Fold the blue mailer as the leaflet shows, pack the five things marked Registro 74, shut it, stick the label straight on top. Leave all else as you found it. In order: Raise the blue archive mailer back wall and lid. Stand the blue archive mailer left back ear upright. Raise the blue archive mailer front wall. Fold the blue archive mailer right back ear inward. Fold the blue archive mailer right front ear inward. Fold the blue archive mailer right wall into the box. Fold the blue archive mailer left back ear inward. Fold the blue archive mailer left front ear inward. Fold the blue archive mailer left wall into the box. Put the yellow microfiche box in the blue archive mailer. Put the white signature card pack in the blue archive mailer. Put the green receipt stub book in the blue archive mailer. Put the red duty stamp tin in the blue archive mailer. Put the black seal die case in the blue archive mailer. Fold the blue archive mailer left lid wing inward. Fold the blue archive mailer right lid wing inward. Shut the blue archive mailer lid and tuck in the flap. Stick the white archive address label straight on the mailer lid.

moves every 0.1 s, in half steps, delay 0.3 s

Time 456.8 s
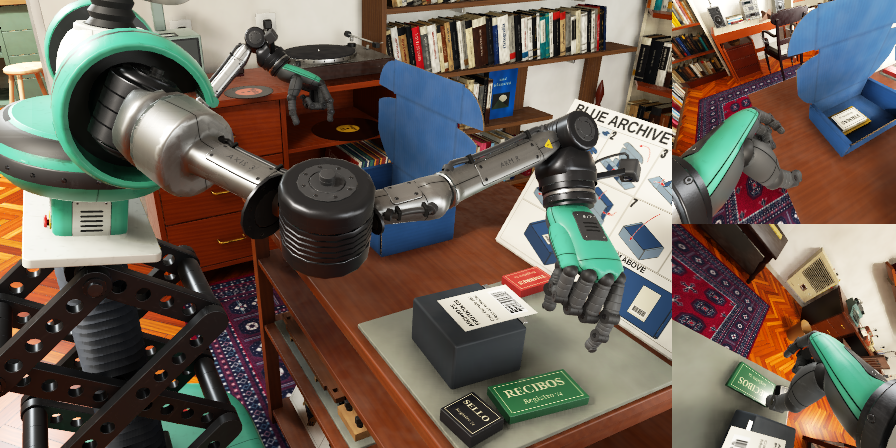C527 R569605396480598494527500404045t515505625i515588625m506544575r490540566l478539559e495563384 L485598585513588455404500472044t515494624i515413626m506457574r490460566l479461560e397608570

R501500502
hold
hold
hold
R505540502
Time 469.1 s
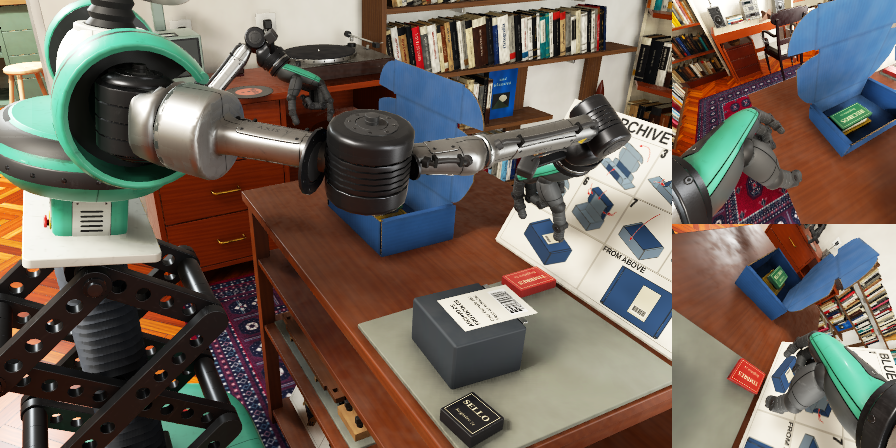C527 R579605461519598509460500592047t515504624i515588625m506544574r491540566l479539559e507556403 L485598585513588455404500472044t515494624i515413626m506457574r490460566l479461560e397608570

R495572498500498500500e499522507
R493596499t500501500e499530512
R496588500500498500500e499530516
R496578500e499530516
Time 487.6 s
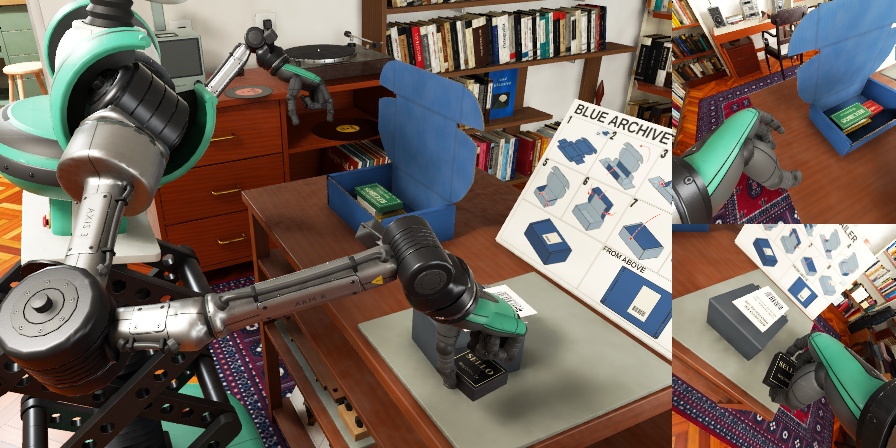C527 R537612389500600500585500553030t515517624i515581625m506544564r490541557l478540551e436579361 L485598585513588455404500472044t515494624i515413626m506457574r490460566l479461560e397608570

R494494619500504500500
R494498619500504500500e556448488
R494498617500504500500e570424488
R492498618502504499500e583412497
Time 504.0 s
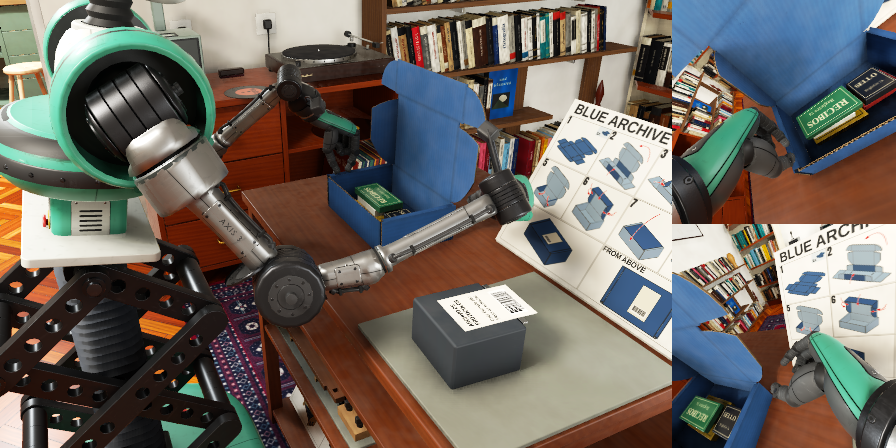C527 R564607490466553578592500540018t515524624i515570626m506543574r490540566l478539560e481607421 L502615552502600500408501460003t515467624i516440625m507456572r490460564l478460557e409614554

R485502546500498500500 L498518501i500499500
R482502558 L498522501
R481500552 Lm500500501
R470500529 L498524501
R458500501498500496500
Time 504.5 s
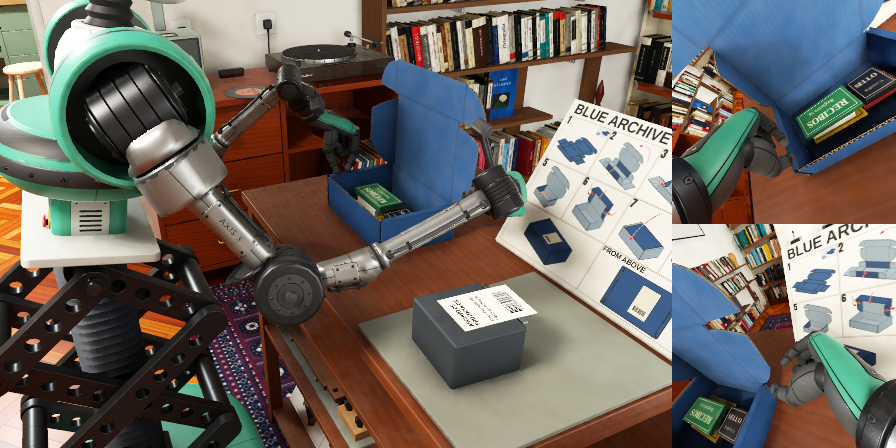C527 R562607495466553577591500541018t515524624i515570626m506543574r490540566l478539560e480608422 L502616552502600500408502460003t515467624i516440625m507456572r490460564l479461558e409614554

R449504487494500492500
R446504486489500483500 Li500501500
R445504496488500479500 Lt500499500m500500499
R443504511488500475500
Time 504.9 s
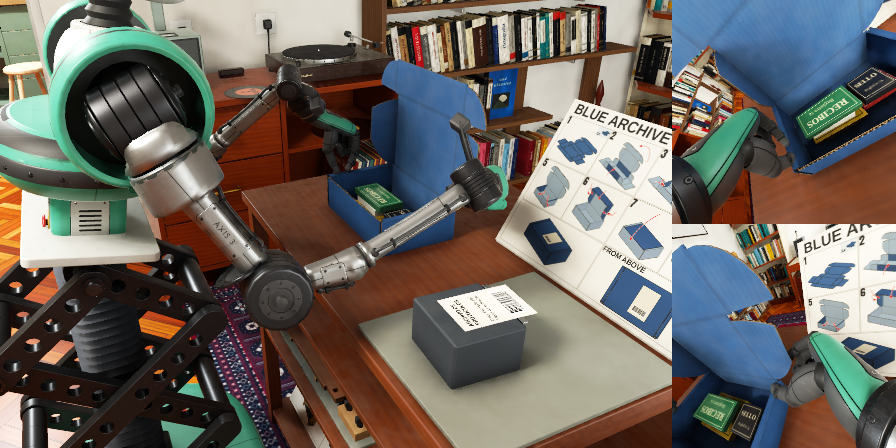C527 R555606499467554577591499540018t515524624i515570626m506543574r490540566l478539560e476610424 L502616551502600500408501460003t515466624i516440625m507456573r490460564l479461558e409614554

R447506529487500473500i500495499 Lr500500499
R451506545488498470500i501493499 Lt500499500l500500499
R462504554488498468500i501493499
R475504557491498464500i502492499
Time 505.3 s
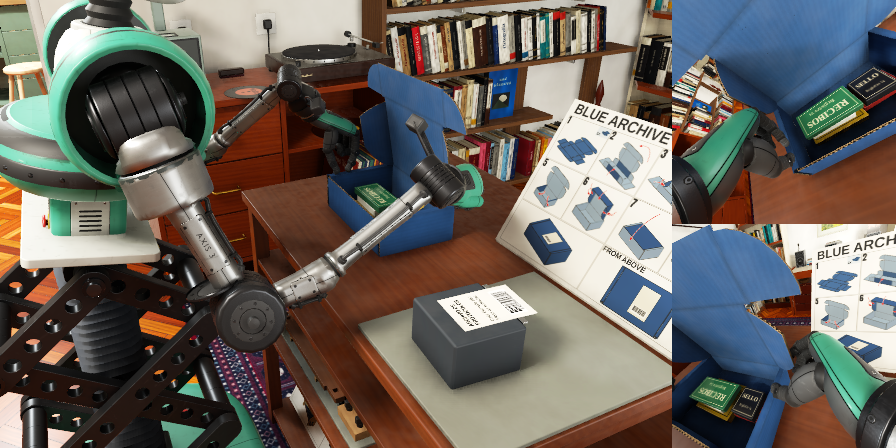C527 R545607498478565572591487539021t515524624i514575626m506543574r490540566l478539560e467615418 L502616551501600500408501460003t515467624i516440625m507456572r490460564l479461558e409614554

R493506557492498462500 Lt500500501r500500501
R508506556494498461500i501497500 Li500499500l500500501
R524506553496498464500i500500501
R535506547496500469500i500502501e526494507 Lt500501500
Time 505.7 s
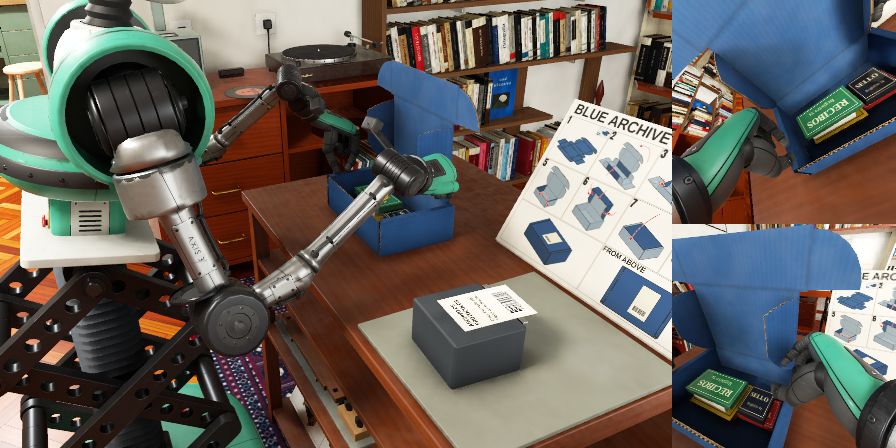C527 R539608507495574567586469541017t515523624i515567624m506543574r490540566l478539560e460617418 L502616551502600500408502460003t515467624i516440625m507456572r490460564l479461557e409614554

R529504530497502481500i500504501e526492498 Li500501500
R516504514498502492500i500505501 Lm500500501
Ri499506501 Li500501500
Ri499507501 Lt500499500i500502500m499500500
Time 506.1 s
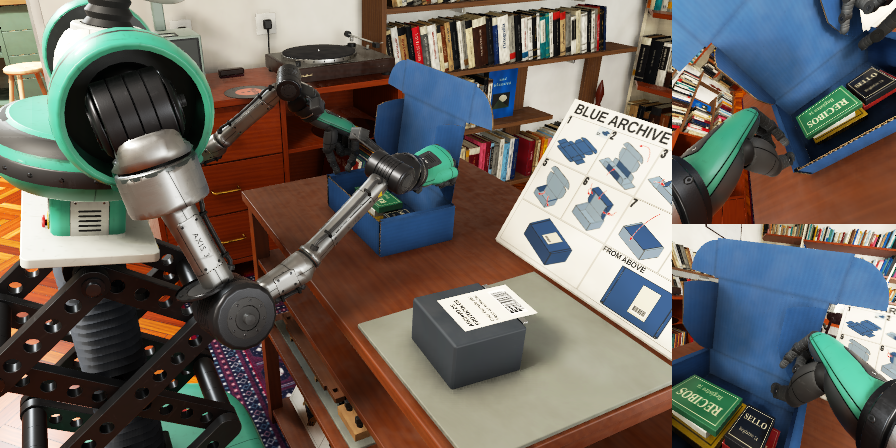C527 R544609516512575564576451542015t515524624i516565625m506543574r490540566l478539560e462617421 L501616551501600500408501460003t515466624i516439625m507456572r490460565l479461558e409614554

Ri499508501 Lm500500499r500500499l500500499
Ri499508501 Lm500500498
Ri499508501 Li500501500
Ri499508501
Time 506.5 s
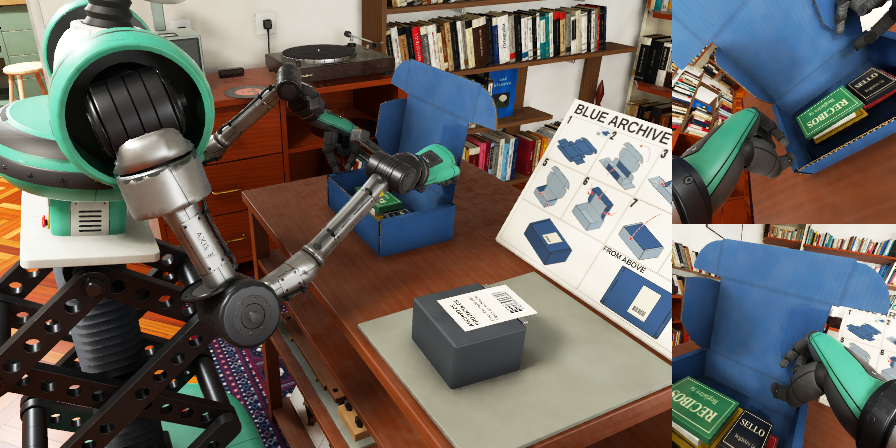C527 R544609517514575564576450542016t515524624i516567625m506543574r490540566l478539560e463617421 L502616551502600500408502460003t515466624i516440625m506456573r490460565l479461558e409614554

Ri499508501
Ri499508501 Lt500499500
R488496495 L496506500t500501500i500499500m500500501
R452484479i499507500 L490466498t500510501i499490501r500500501l501500501
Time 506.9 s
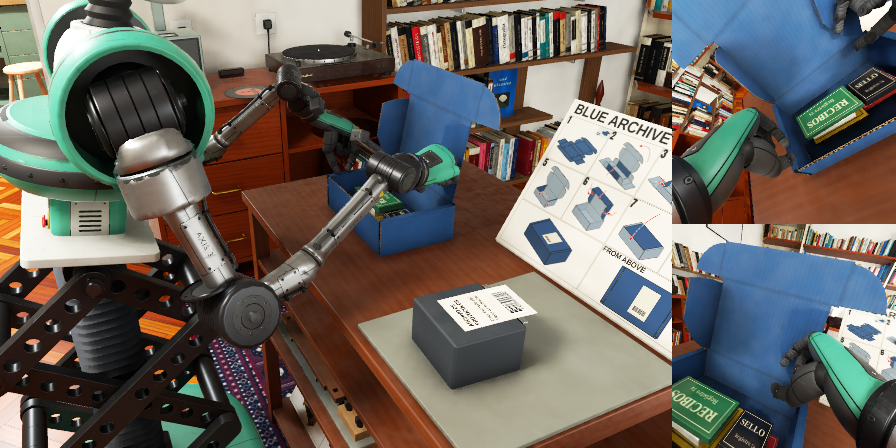C527 R544609517514575564576450542018t515524624i515569625m506543574r490540566l478539560e463617421 L502616551502600500408502460003t515466624i516440625m507456571r490460564l478461557e409614554

R423466467 L477428498t500522501i499479501m500500502r500500502l501500502
R418438465 L455410504500504500500t500526500i499475500m500500502
R435416472i499500500 L439432512500512500500i500482499
R463398485i500498500 L446466527502524499500
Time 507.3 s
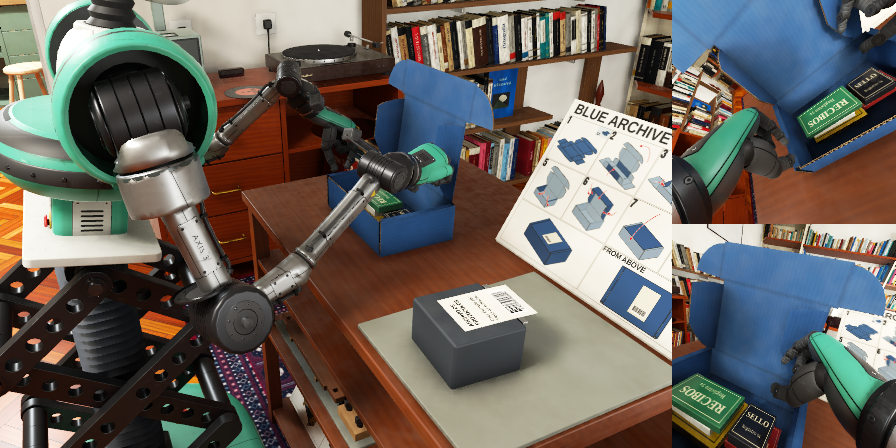C527 R539607515514575564576450542020t515524624i515575626m506543574r490540566l478539560e460617419 L501612551500600500408500460010t515471625i515435626m507456572r490460564l479461558e410614554

R488390499497498499500i500495500 L461492535504534498500
R509388513495496494500i501495500 L474500538505538497500
R522394527489496487500 L478500536505538497500
R538402541483494479500 L479500535505538497500
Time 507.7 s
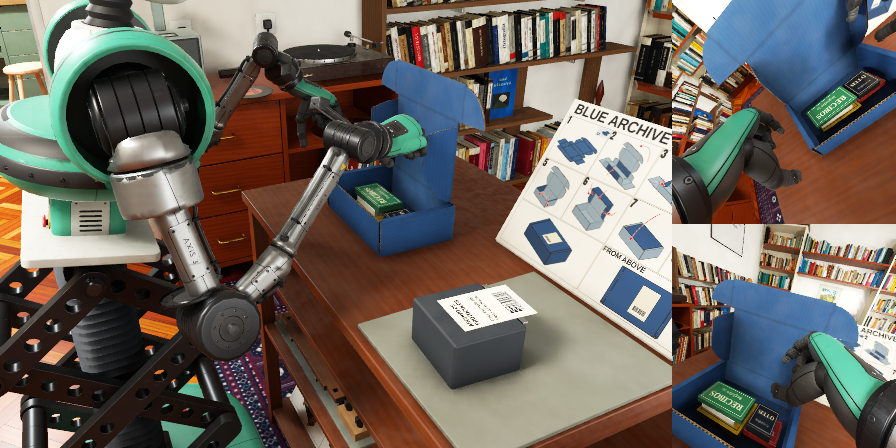C527 R528590510515575564576450542021t515523624i514575626m506543574r490540566l478539560e457618417 L490600555502600501404502470043t515493624i515413625m507456574r490460566l479461559e410613557

R550408551480492474500 L482500536504538496500
R554412556479492472500 L484500535504538496500
R546426547484494477500 L484500535504538496500
R526458525491498487500 L484500535505540497500e483492515
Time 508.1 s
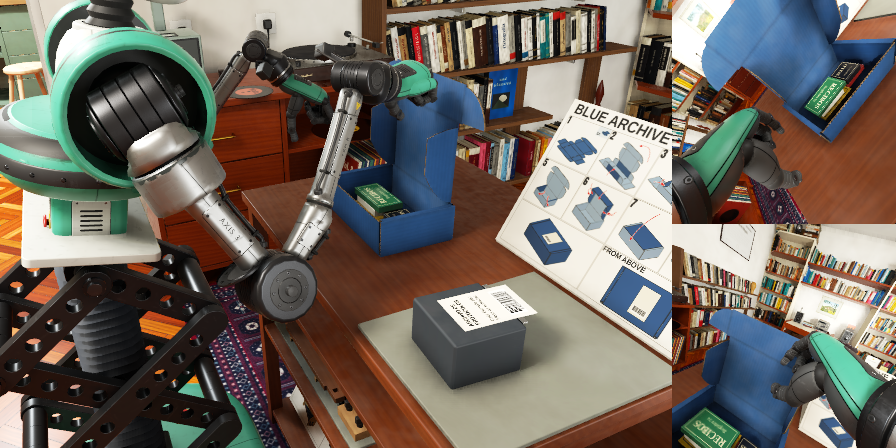C527 R535567517522579557567445550019t515523624i515571626m506543574r490540566l478539560e481607430 L485600563505600505400505501045t515494624i515413625m507456574r490460566l479461559e400612563

R508488507 L483500533505540497500
L483500533505538497500
L484500535504538496500
R500500500 L484500535504538496500
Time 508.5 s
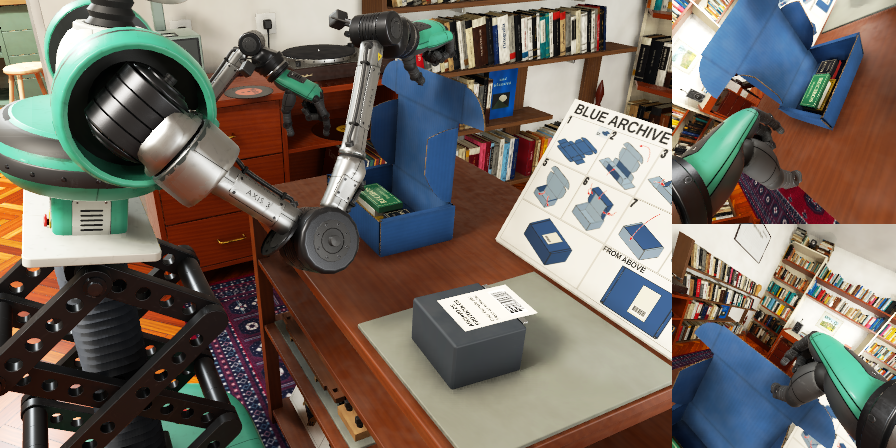C527 R541557523529581551560443557019t515523624i515571626m506543574r490540566l478539560e491598436 L483600569508599507403507525045t515494624i515413625m507456574r490460566l479461559e396610566

L487500529503532496500
L493500517502518499500
hold
hold
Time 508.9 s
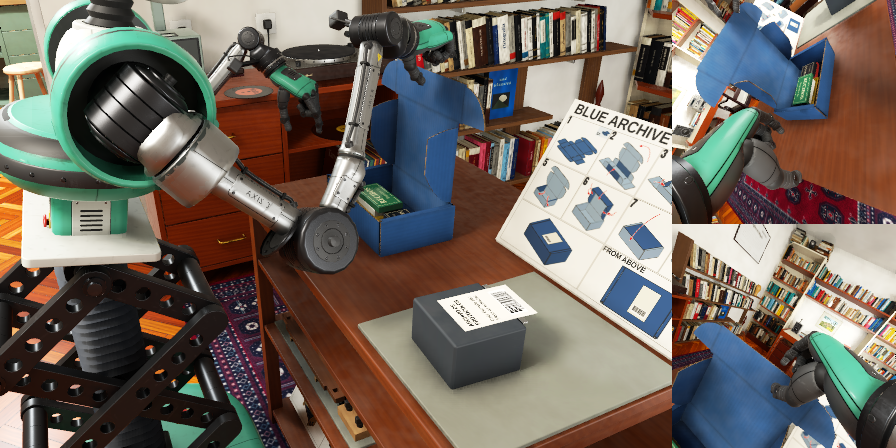C527 R541557523529581551560443556019t515523624i515571626m506543574r490540566l478539560e491598436 L480600576513599508414508550045t515494624i515413625m507456574r490460566l479461559e394608569

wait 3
L499500498
R499500498 L497502499
hold
hold
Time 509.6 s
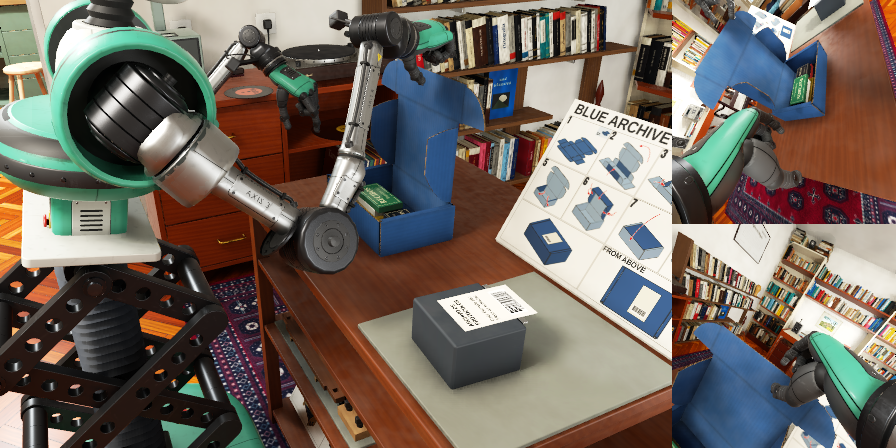C527 R541557523529581551560443556019t515523624i515571626m506543574r490540566l478539560e491598436 L479600577514599507416508554045t515494624i515413625m507456574r490460566l479461559e394607571

hold
R523512511500498500500
R544530521
R538552519
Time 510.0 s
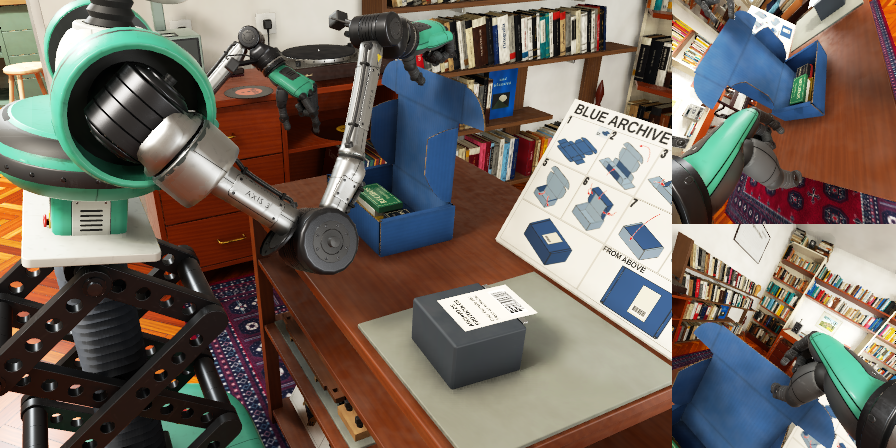C527 R541557523529581551560443556019t515523624i515571626m506543574r490540566l478539560e491598436 L479600577514599507416508554045t515494624i515413625m507456574r490460566l479461559e393607571

R514564506
R479546490
R454518478
R443512475497498504500
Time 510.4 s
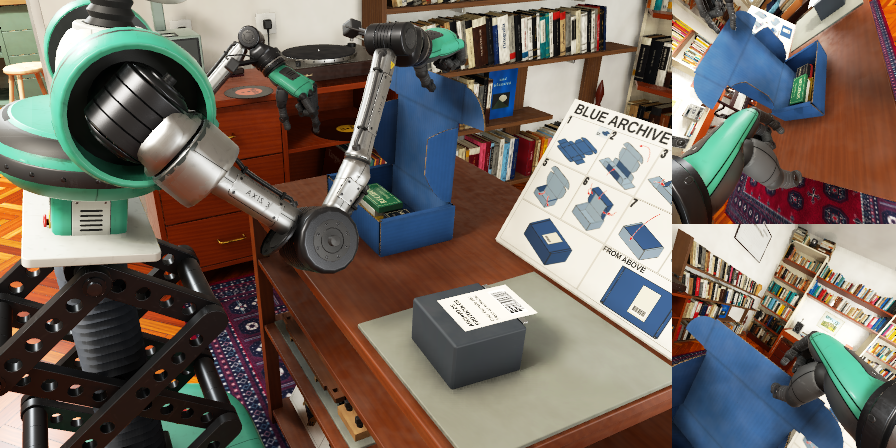C527 R547562526528581551559443557019t515523624i515571626m506543574r490540566l478539560e490599436 L479600577514599507416508554045t515494624i515413625m507456574r490460566l479461559e393607571

R443514475496494506500i500497499
R445516474495488512500
R445518471490484516500i500496499
R448522472488480521500i500494499e495504485
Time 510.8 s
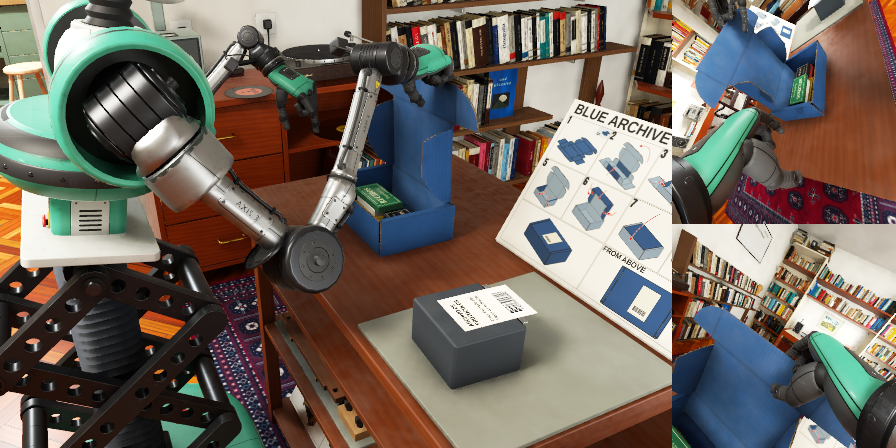C527 R540567523529581552559442557020t515523624i515573626m506543574r490541566l478539560e485604431 L479600577514599507416508554045t515494624i515413625m507456574r490460566l479461559e393607571

R450524471487478522500e496504488
R451530473487478522500i501490499e497504486 L502500499
R453534472485478523500i502488499e498502483
R454538474486476525500i502488499
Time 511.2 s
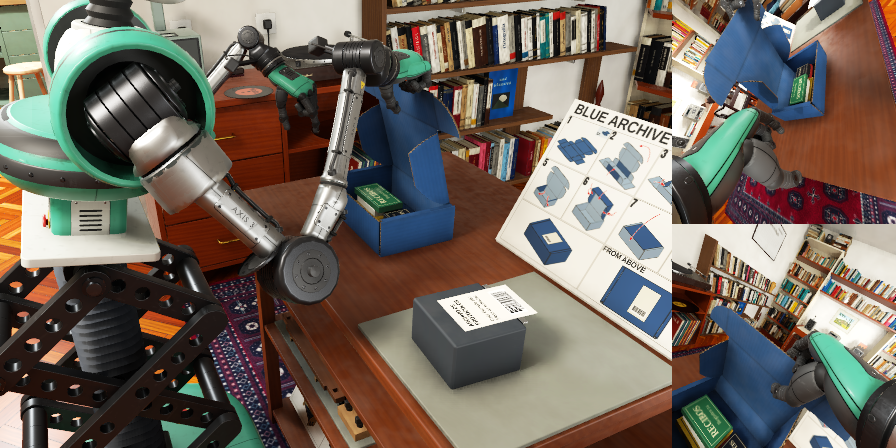C527 R528569517518585549557450565021t515523624i514576626m506543574r490540565l478539559e484605427 L479600577514599507416508554045t515494624i515413625m507456574r490460566l479461559e393607571

R459536476485478523500i502489499m500501502r499500502
R472524485489486514500i501492499
hold
R495500498499498503500i500497499r500500499
